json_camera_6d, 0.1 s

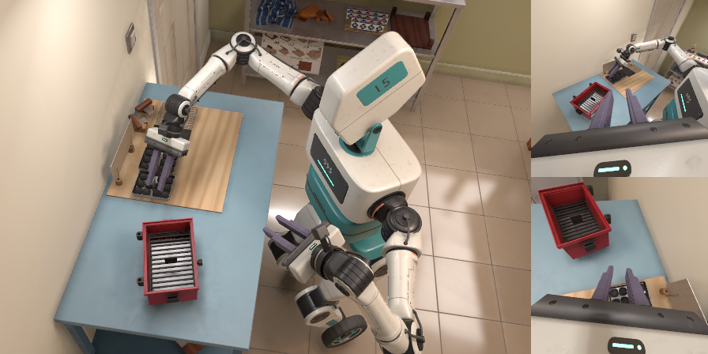R -347 21 1587, -32 91 27, -90 -38 20, 29. L 22 114 1155, -56 -29 78, 71 -65 27, 30. Base. Camera 1434, 8 -60 -80
{"right": {"position": [-0.347, 0.021, 1.587], "rotation": [-0.280, 0.176, -0.944, -0.904, -0.379, 0.198], "gripper": 0.029}, "left": {"position": [0.022, 0.114, 1.155], "rotation": [-0.425, -0.702, -0.571, 0.711, -0.650, 0.269], "gripper": 0.030}, "base": [0.000, 0.000, 0.000]}

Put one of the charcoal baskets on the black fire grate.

{"right": {"position": [-0.358, -0.003, 1.620], "rotation": [-0.156, 0.212, -0.965, -0.959, -0.264, 0.097], "gripper": 0.029}, "left": {"position": [0.022, 0.115, 1.155], "rotation": [-0.426, -0.702, -0.571, 0.711, -0.650, 0.269], "gripper": 0.030}, "base": [0.000, 0.000, 0.000]}
